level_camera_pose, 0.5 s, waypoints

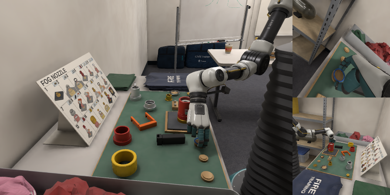R 194 456 605, 0 100 0, -12 0 -99, 41, tips 15 18 124, 23 73 125, 7 75 124, -10 40 60, -21 40 55. Base. Camera 490, -1 42 91, 100 2 0
R549614401500600500488500401041t500500500i500500500m500500500r500500500l500500500 B500500500

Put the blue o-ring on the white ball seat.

R547594411500600500472500404034t499503500i500496500m500498500r499501500
